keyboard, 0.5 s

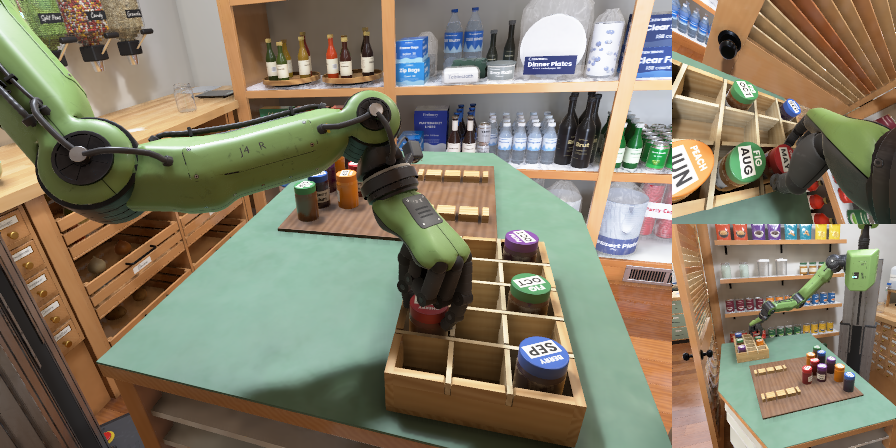R 83 319 385, -10 99 -9, 62 -1 -78, 25, tips 14 19 124, 15 73 125, 7 45 63, -10 43 56. Base. Camera 1293, -4 46 89, 100 8 0

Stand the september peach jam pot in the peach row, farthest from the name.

> r12 w1 e2 z10 thumb 1 -9 1 index 0 10 1 middle 0 -1 6 ring 0 -3 7
